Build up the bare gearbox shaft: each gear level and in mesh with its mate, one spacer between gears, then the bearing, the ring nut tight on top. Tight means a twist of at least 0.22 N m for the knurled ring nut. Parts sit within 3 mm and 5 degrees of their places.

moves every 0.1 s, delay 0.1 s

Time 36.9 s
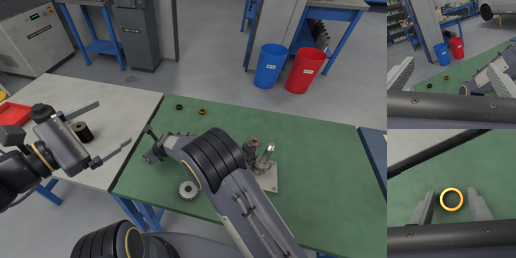C548 R453672369451579537560500580046e509571298 L455576328567507574570530435110e449547218

R501499499500500500461
hold
R501497499
R504486499
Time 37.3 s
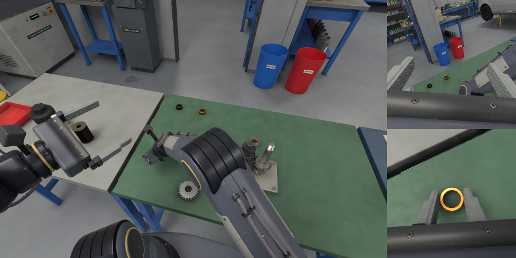C548 R453672369451579537560500580035e509571298 L455576328567507574570530435110e449547218

R510474498
R525468495500502500500
R540470491500503500500
R550471490500504500500
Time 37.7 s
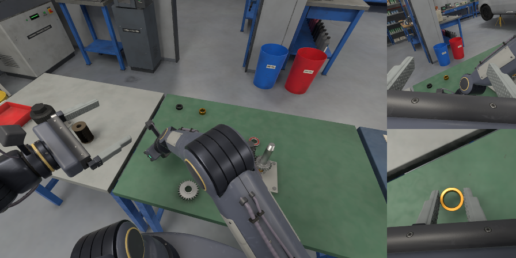C548 R460662367452579538561500579035e516560293 L455576328567507574570530435110e450547218

R552473490500503500500
R552475490500503500500e534471486
R551476490500503500500e530475483
R552475490500504500500e531476481
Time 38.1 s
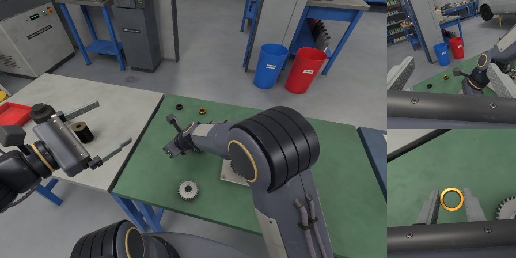C548 R481651363453579540565500576035e531548288 L455576328567507574570530435110e449547218

R552475490499504500500e531478479
R551475490499503500500
R553474490500503499500
R551475489500504499500
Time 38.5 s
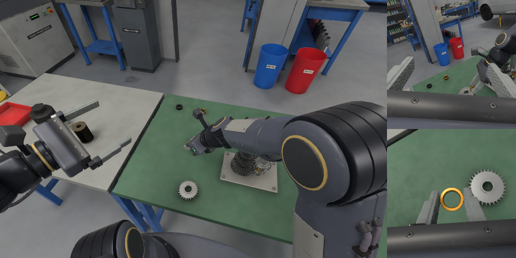C548 R503640359455579543569500572035e544539278 L455576328567507574570530435110e449547218

R551475489500504500500
R551475490500503500500
R552475491500503500500
R551476491499504500500
